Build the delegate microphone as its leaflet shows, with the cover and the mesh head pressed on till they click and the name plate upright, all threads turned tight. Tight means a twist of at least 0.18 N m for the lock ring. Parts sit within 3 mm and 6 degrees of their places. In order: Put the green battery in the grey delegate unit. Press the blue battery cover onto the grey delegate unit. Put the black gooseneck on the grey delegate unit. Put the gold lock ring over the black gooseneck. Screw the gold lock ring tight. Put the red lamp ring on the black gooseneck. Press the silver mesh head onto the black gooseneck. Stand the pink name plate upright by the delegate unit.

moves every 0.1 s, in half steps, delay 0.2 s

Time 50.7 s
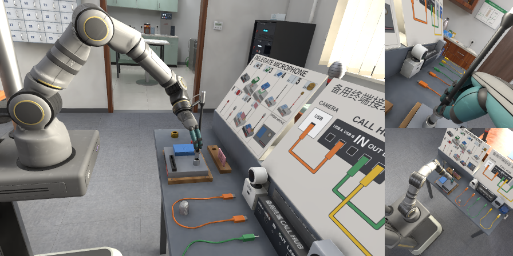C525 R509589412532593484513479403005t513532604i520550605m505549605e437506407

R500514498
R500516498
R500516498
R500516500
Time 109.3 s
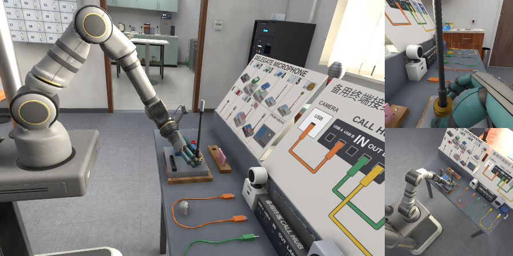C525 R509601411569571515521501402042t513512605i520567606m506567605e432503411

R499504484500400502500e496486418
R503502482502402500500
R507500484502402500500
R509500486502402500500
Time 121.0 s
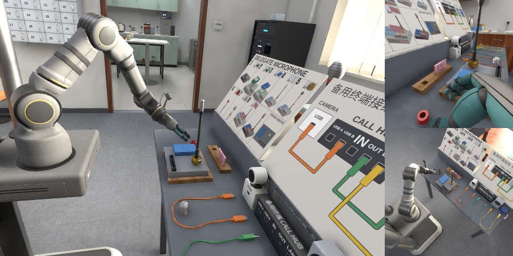C525 R499603457566570526538498407043t512512605i520567605m505568605e433511426

hold
hold
hold
hold
hold
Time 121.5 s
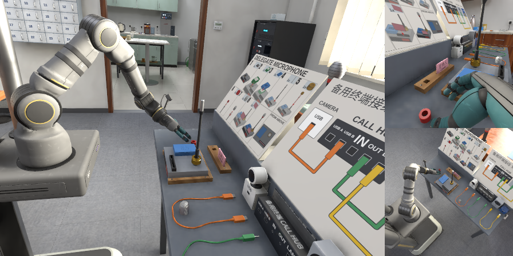C525 R499603457566571526538498408043t512512605i520567605m505568605e434511426

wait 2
Rt500496501i499505501m500494498
Rt500489501i497512501m499479487
Rt500483499i495518499m499471470
Rt501482498i495516498m500478464
Ri496510498m501490472
Rm501497488
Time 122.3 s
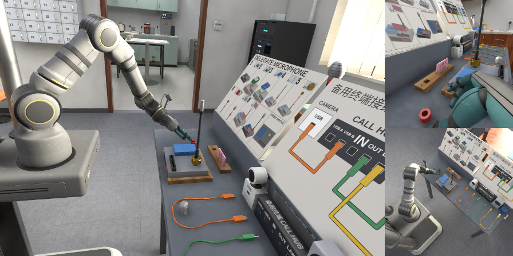C525 R499603457566571526538498408053t512496605i516585605m504539578e434511426

Rm500499495
Rt500499500i499501500m500500497
Rt499504501i499499500
R504502500t499511501i499493501
R508506502t500513501i500488501
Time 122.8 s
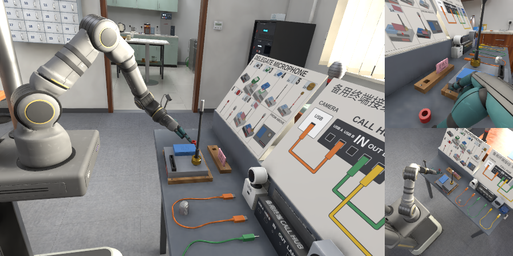C525 R499603457566571526538498408060t513489603i513588604m505537563e434511426

R512510503i500486501
R512512505502498500500t501508500i500488500
R514514505t500504499i500489500
R514514505t500502498i500490500
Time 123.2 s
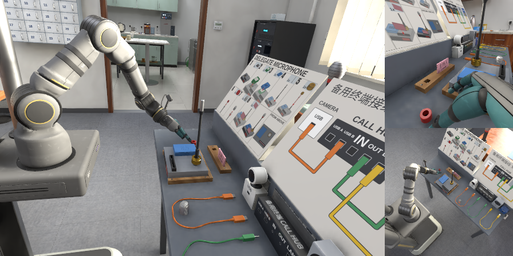C525 R500604458566571526538498408040t513503607i513574606m505537563e435513426

R514514505t500507499i500495500
R514512505t500510500i500496500
R512512505t500503500i500495499
R512512505500498502500i500499500
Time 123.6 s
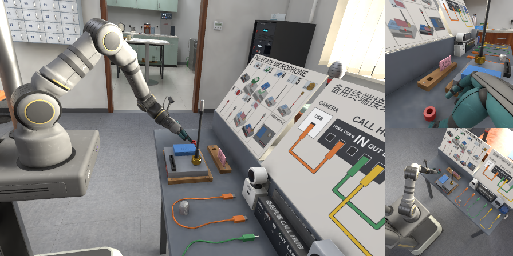C525 R502607459566570527539499408029t513509604i513564606m505537562e436515427

R512514505t500503500
R514512505t500509499i500493499m500500499
R512512505502500500500t500501500i500501500m500499500
R512512505t500501500i500501500m500500501
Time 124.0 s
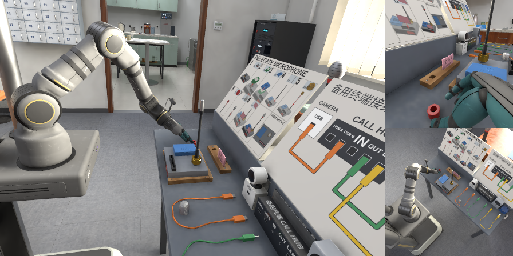C525 R504608460565571527540499408024t513513605i513562605m505537562e437516428

R512512505m500500501
R512512503
R512512503t500501500i500501500
R512512503
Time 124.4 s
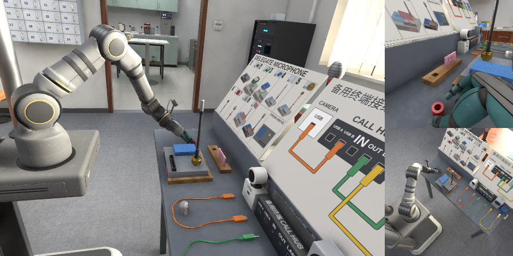C525 R506610461565570528539500408021t513515605i513562605m505536563e439519429

R510510502
hold
hold
hold
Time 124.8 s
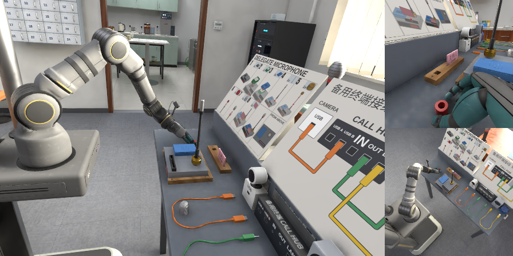C525 R508612461565570528539500408021t513516604i513563605m505536563e440520430

hold
Rt500504500i500496500
Rt500505500i500495500
Rt500505500
Rt500504500i500495500
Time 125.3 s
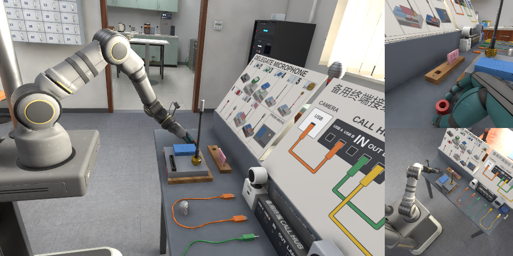C525 R508612461565570528540500408017t513519605i513560605m505536563e440520430

Rt500504500i500495500
Rt500504500i500495500
Rt500504500i500495500
Rt500503499i500496499m500500499
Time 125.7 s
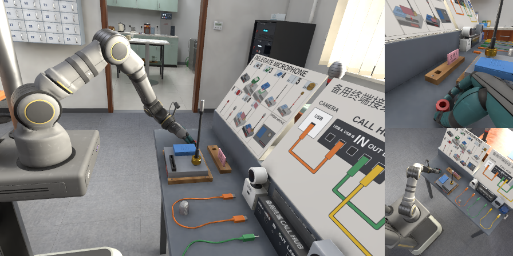C525 R508612461565570528540500408011t513523605i513555606m505536563e440520430

Rt500507498i501492498m500500498
Rt501512496i502488496m500500497
R500496500m500500497
R500484498t501513497i502487496m500500497
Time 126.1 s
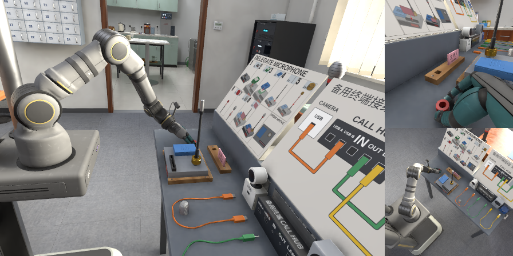C525 R508612461565570528540500408009t513524604i513554605m505537561e440520430

R500464494t501512497m500500497
R497438482500504500500
R492412464500508500500m500500497
R483396441500514500500
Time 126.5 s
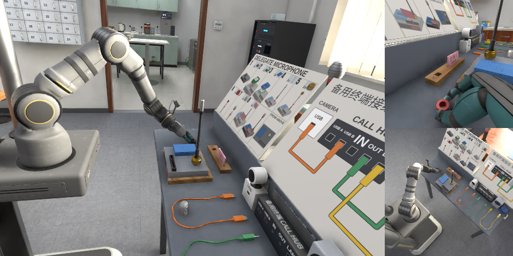C525 R508609461565570528539500408008t513524604i513553605m505537557e439518428

R478384421500518502500
R475382407500520502500i501488496m500500498
R473380401500522500500
R473380397500524500500
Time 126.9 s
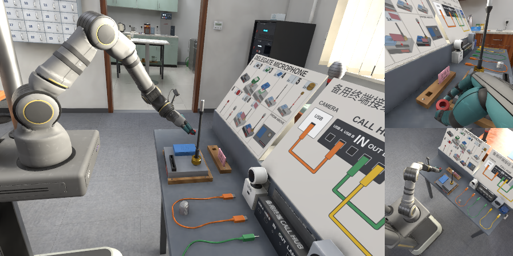C525 R505593451567571523532500405008t513524604i513553605m505537555e431506420

R473380397500526500500m500501498
R473380397498526500500
R473380399498524500500
R473380397498524500500
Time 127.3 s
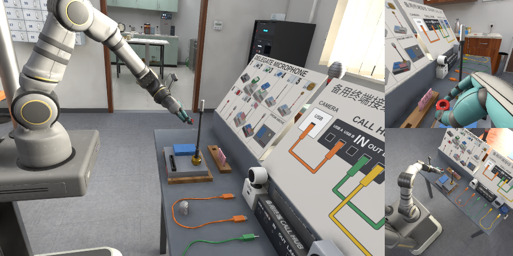C525 R501575436570570515521500402008t513524604i513553605m505538553e419497409

R475382399500524502500
R483386403500524502500
R494396410500522502500
R513416429500518500500
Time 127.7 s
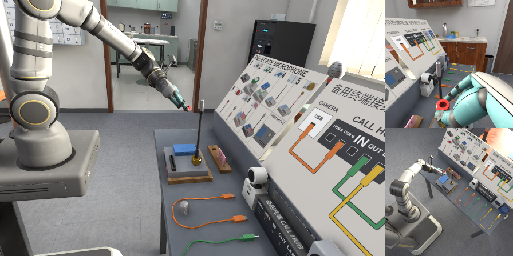C525 R497557421571571507509500400009t513524604i513553605m505538552e405493400

R525438447
R532462468
R529480483498504500500
hold
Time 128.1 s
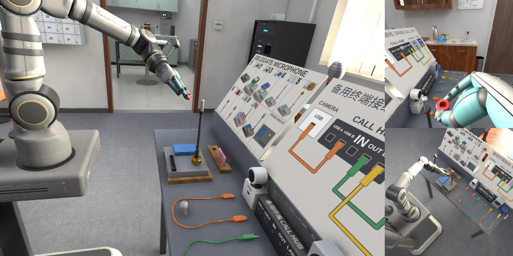C525 R499546412571571501502500400009t513524604i513553605m505538552e401492397

hold
hold
hold
hold
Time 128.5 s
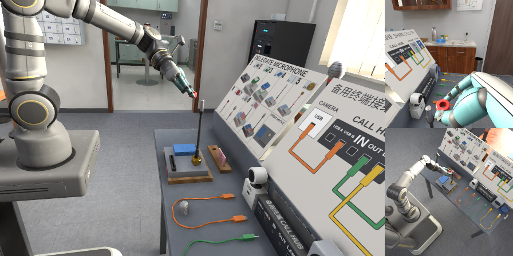C525 R502545411571571500501499400009t513524604i513553605m505538552e402492398

R506500500
R510500500
R514500499
R516502499
R518502499
R518502499
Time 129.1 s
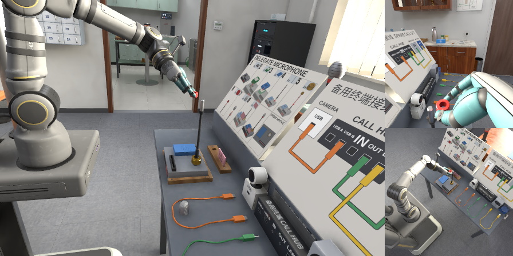C525 R503545411571571500501499400009t513524604i513553605m505538552e404492398

R518500499
R518500497
R518502497
R518502499
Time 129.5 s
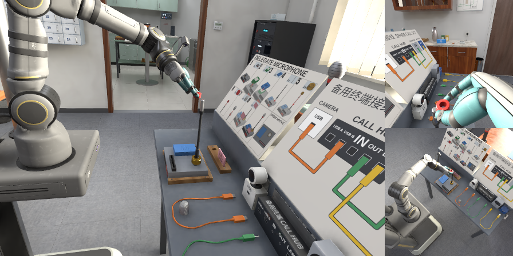C525 R505545411571571500501499400009t513524604i513553605m505538552e406493399

R518502499
R516502499
R514504499
R510506500
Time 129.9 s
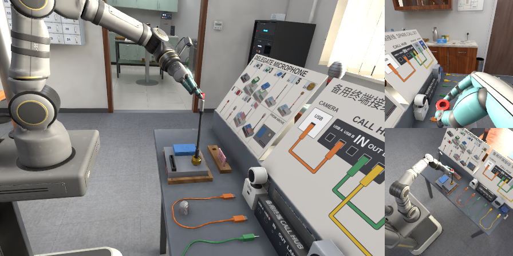C525 R508546411571571500501499400009t513524604i513553605m505538552e408493400

R506508500
R502512498
R500514498
R500514498
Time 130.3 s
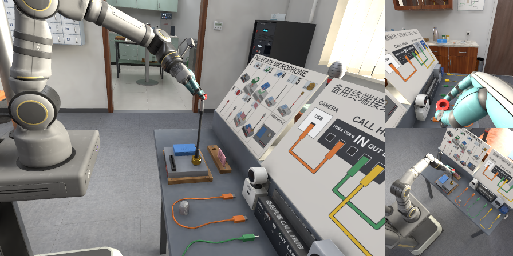C525 R509547411571571500501499400009t513524604i513553605m505538552e409493400

R502514500
R502516500
R502516500
R500516498
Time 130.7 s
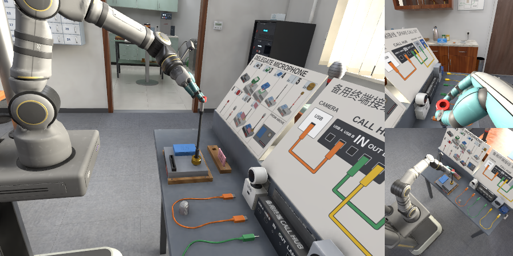C525 R509549411571571500501499400009t513524604i513553605m505538552e410493400

R500514498
R500514498
R502514500
R502514500
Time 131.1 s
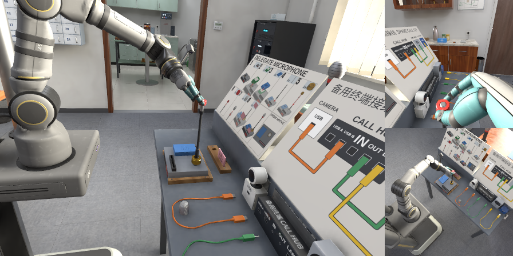C525 R509551411571571500501499400009t513524604i513553605m505538552e410493400

R502516500
R500516500
R500516498
R500514498
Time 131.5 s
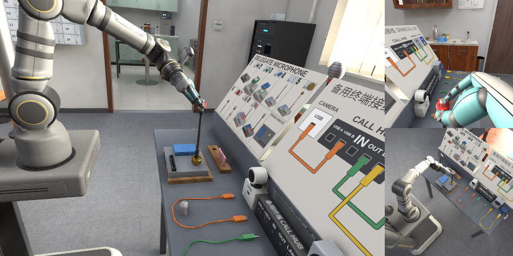C525 R509553411571571500501499400009t513524604i513553605m505538552e411494401

R502512498
hold
hold
hold
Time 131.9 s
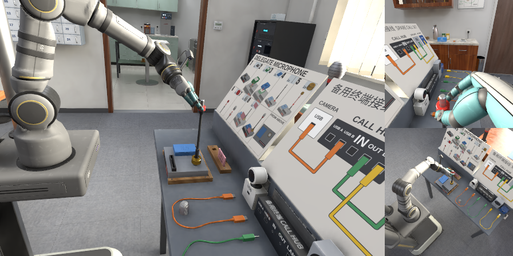C525 R509555411571571500501499400009t513524604i513553605m505538552e412494401

Rt500508498i501492498
Rt500502500i500498500
Rt500499500i500501500
Rt500499500i500501500
Rt500498500i500502500
Rt500498500i500502500
Rt500493500i500507500m500500502
Rt500488500i500512500m500499506
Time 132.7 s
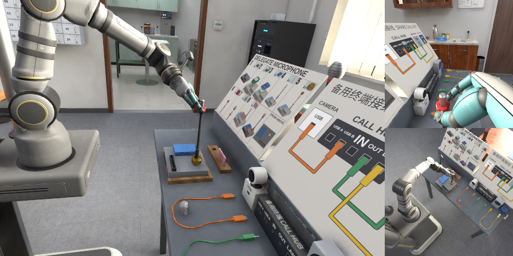C525 R509556411571571500501499400012t513522605i513556606m505538552e412494401

R500498500t500490500m500498506
Rm500499506
Rm500500505
hold
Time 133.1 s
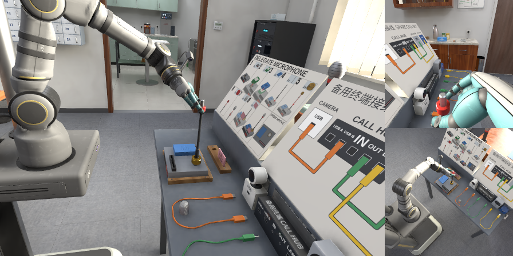C525 R509556411571571500501499400027t513512605i513567606m505536558e412494401

hold
R502500498
hold
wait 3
R494498498
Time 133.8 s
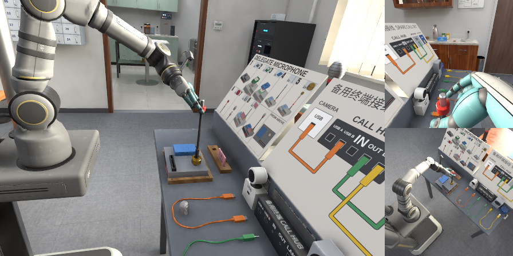C525 R509556411571571500501499400029t513510605i513568606m505536562e412494401

R474494499
R452498492500502500500
R431516475500508500500
R426540452500514502500
R438570427500522502500
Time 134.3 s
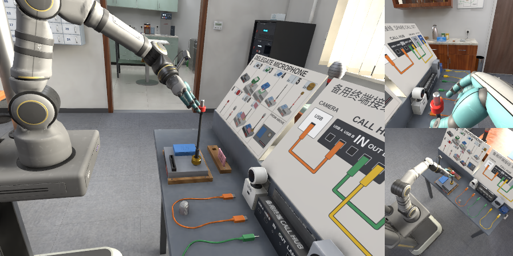C525 R504556410571571500500500400029t513510605i513568606m505536562e407493400

R456592410500528504500
R469608399500532504500
R475614395500534504500
R477616393500534504500
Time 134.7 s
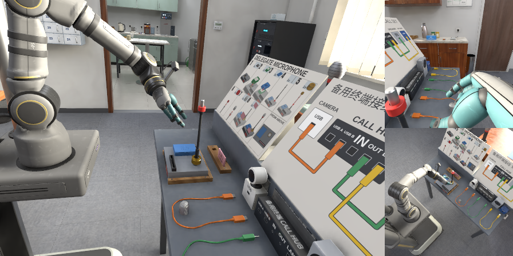C525 R495567398570571491488500401029t513510605i513568606m505536562e407493399

R477616393502534504500
R481614395502532504500
R487610403502530504500
R496594420500524502500
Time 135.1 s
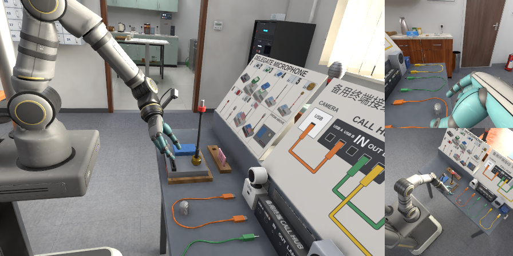C525 R492585382566573480471500404029t513510605i513568606m505536562e417495400

R503576440500518502500
R508552462
R509534478
R507518488
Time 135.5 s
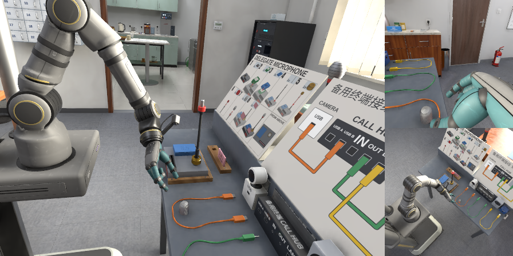C525 R492598371562573473460500408029t513510605i513568606m505536562e429500401

hold
hold
hold
hold
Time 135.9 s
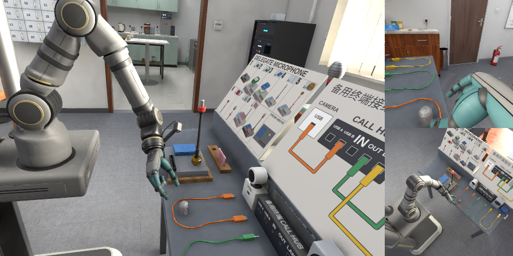C525 R492600370562573472460500408029t513510605i513568606m505536562e431501401

R514516493t500503500i500497500
R527532489t500505500i500496500
R539546484t500503500i500498500
R543550482t500501500
R539546484502500498500
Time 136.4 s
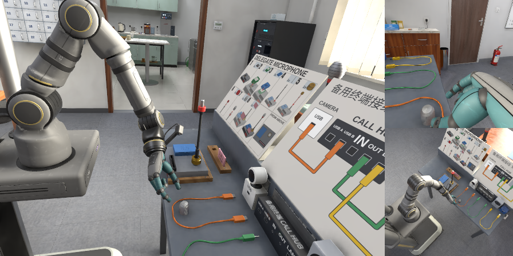C525 R495603369562574472460499409024t513514605i513565606m505536562e436504402

R533538486
R522526491
R512514493
hold
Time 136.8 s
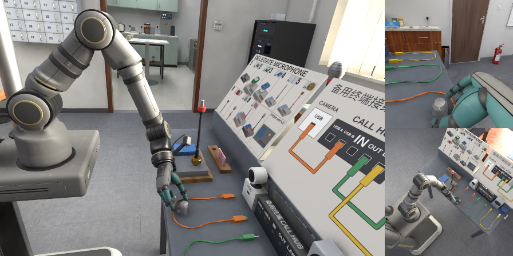C525 R501610367562573473460500409025t513514605i513565606m505536562e442509402

hold
hold
Rt500503500i500496500
Rt500505500i500494500
Ri500494500
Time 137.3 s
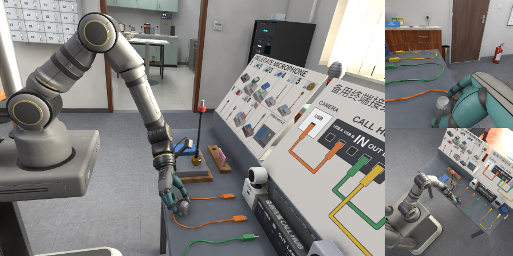C525 R501610366563573473460501409024t513514605i513565606m505536562e443510402

Rt500505500i500493500
Rt500504500i500493500
Rt499504500i500493500
Rt500505500i501493500
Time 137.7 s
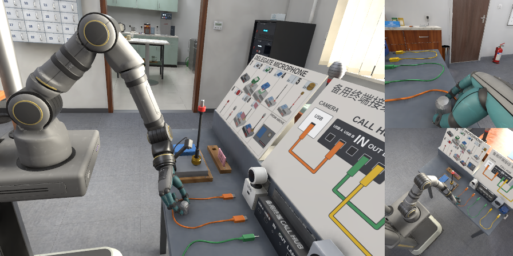C525 R501610366563573473460501409014t513520605i513557606m505536562e443510402

Rt500506499i501493498
Rt502516495i503483493m500500498
Rt503526490i505475488m500500497
R502498500t503529488i505474487
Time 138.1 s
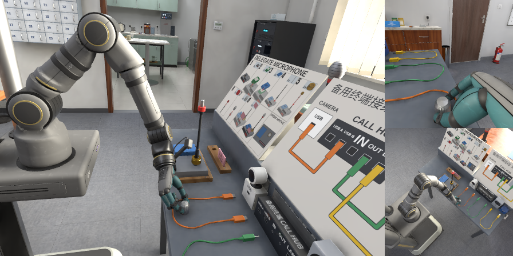C525 R501610366563573473460501409012t513521605i513553606m505536562e443510402

R500486500i505474488m500500497
R500468502
R499440512500496500500t503528489m500500497
R495416526500492500500i505473487
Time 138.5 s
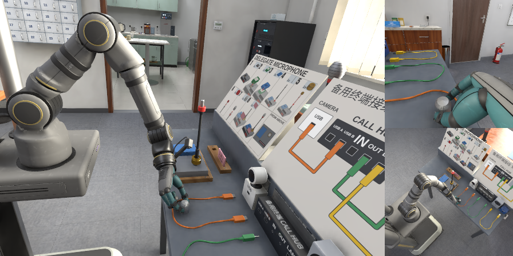C525 R501609366562573473460500408010t513522604i513553605m505537558e442509402

R492396548500486500500
R487386567500482500500m500500498
R486380579500478500500
R486378585500476500500
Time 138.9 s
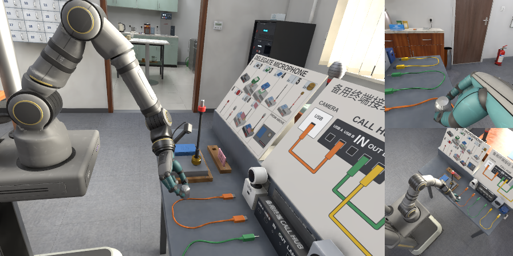C525 R500595372564573476465501406010t513522604i513553605m506537556e431501401

R486378585500476502500m500501498
R486378587500474502500
R484380587500476502500
R484380587500474500500
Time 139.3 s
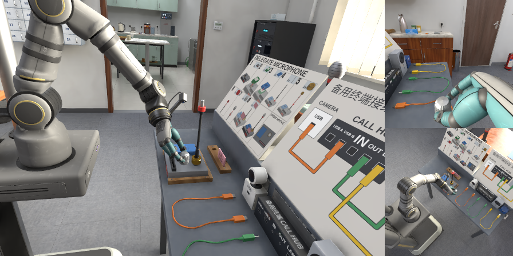C525 R498577385566573485477501403011t513522604i513553605m506538554e415494399

R486380587500476500500
R488380585500476500500
R496386582500478500500
R506394576500478500500
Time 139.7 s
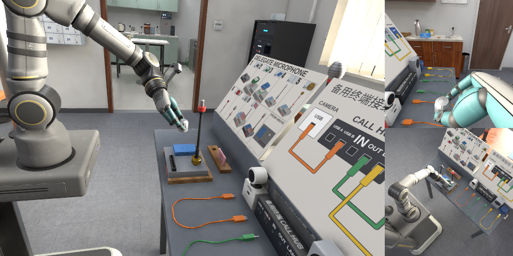C525 R496559398568573493489500401011t513522604i513553605m506538553e402492397

R521416559500482500500
R532440542
R535464526500492500500
R531482515
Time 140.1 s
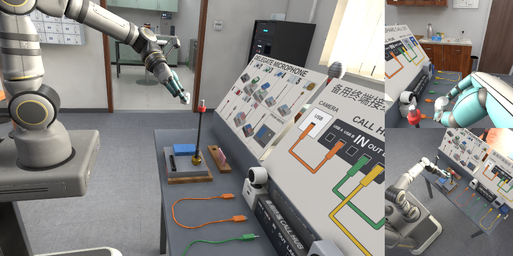C525 R497545409568574500499500400011t513522604i513553605m506538553e399492396

R520492505
hold
hold
hold
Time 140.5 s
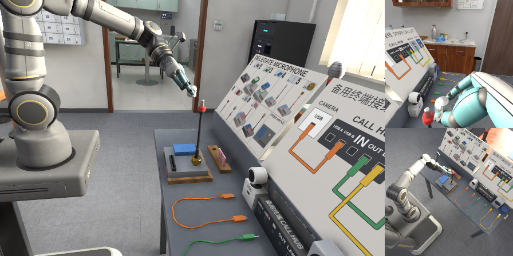C525 R501543411568574501501500400011t513522604i513553605m506538553e402492397

hold
R504500500
R508500500
R512500499
R516502497
R516502497
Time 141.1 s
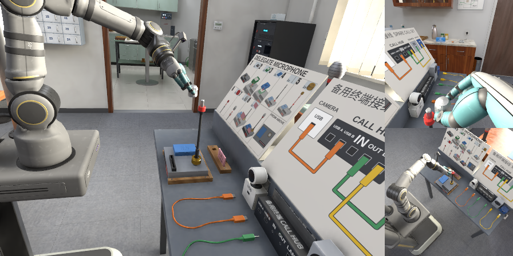C525 R502543411568573501501500400011t513522604i513553605m506538553e403492398

R516502499
R516502499
R516502499
R516502499500500498500
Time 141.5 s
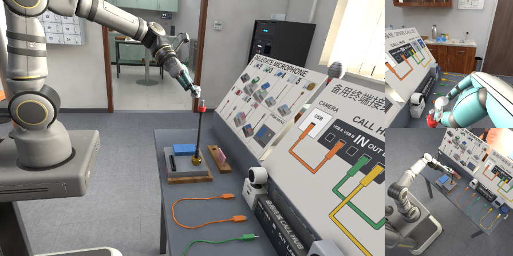C525 R504543411568573501501500400011t513522604i513553605m506538553e404492398

R516502499
R516502499
R518500497
R518500497
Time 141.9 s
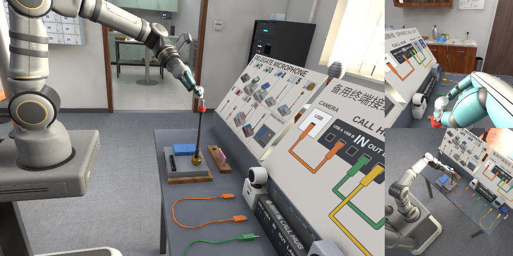C525 R506544411568573501501500400011t513522604i513553605m506538553e406493399

R516500497
R514504499
R510506500
R506510500
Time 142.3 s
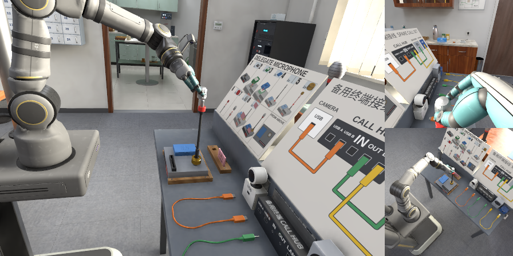C525 R509544411568573501501500400011t513522604i513553605m506538553e408493399

R502512498
R500516498
R500516500
R502516500
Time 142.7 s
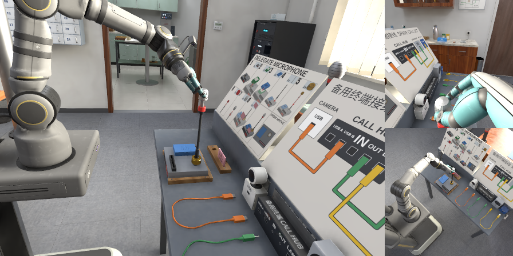C525 R509546411568573501501500400011t513522604i513553605m506538553e409493400

R502516500
R502518500
R502518500
R502520500
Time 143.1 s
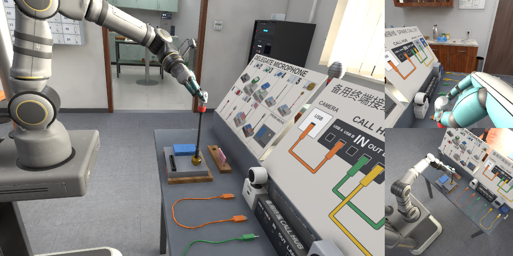C525 R509547411569573501501500400011t514522604i513553605m506538553e409493400

R502518500
R502520500
R502522500
R502524500
